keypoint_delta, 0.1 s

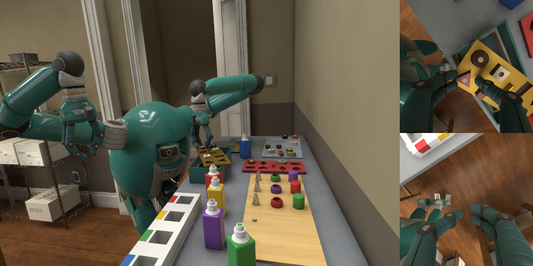R -328 181 631, 0 100 0, -65 0 -76, 12, tips 0 -15 145, 12 14 146, -12 14 147. L -13 288 974, -1 100 -1, 65 0 -76, 30, tips 0 24 145, 12 -24 146, -12 -23 146. Base. Camera 378, -2 23 97, 100 9 0

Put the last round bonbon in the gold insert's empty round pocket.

R500500500497500497503500503t500500500i500500500m500500500 L500499500503501497497501503t500502500i500498500m500499500 B500500500
